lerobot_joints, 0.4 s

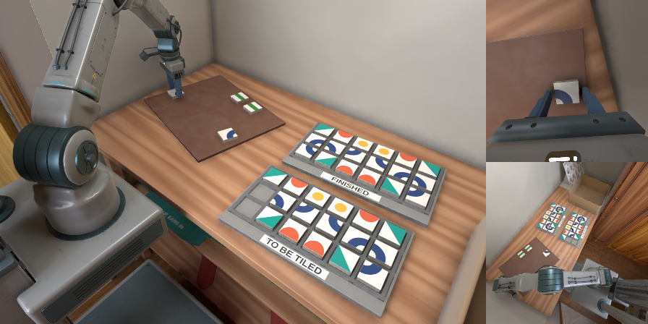R joints -29 50 2 80 -2 51 50, 584 307 852, -1 -1 -100, 31 95 -1, 60. Torso joints 507. Base. Camera -75 -561 1456, 57 47 -67, 64 -77 0
{"j1.pos": -29.3, "j2.pos": 50.3, "j3.pos": 1.8, "j4.pos": 79.6, "j5.pos": -2.1, "j6.pos": 50.9, "j7.pos": 49.9, "grip.pos": 55, "t1.pos": 507.0, "forward.pos": 0.0, "left.pos": 0.0, "turn_left.pos": 0.0}

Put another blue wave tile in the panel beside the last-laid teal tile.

{"j1.pos": -29.3, "j2.pos": 50.7, "j3.pos": 1.7, "j4.pos": 79.7, "j5.pos": -2.1, "j6.pos": 50.2, "j7.pos": 49.9, "grip.pos": 55, "t1.pos": 507.1, "forward.pos": 0.0, "left.pos": 0.0, "turn_left.pos": 0.0}
